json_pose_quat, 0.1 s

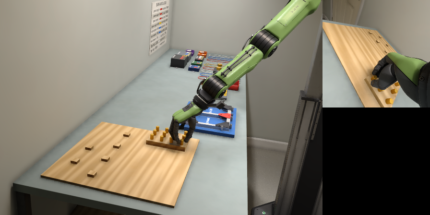R 514 -570 49, 0 0 -100, 50 -87 0, 15, tips 15 32 125, 24 61 126, 7 62 125, -10 40 66. Base. Camera 1591 -343 592, -90 -26 -36, -31 95 7
{"arm": {"position": [0.514, -0.570, 0.049], "rotation": [0.001, -0.966, -0.257, 0.000], "gripper": 0.015, "thumb": [0.015, 0.032, 0.125], "index": [0.024, 0.061, 0.126], "middle": [0.007, 0.062, 0.125], "ring": [-0.010, 0.040, 0.066]}, "base": [0.000, 0.000, 0.000]}

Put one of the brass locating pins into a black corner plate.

{"arm": {"rotation": [0.000, -0.966, -0.257, 0.000], "gripper": 0.008, "thumb": [0.015, 0.036, 0.125], "index": [0.024, 0.056, 0.126], "middle": [0.007, 0.058, 0.125], "ring": [-0.010, 0.040, 0.065]}}
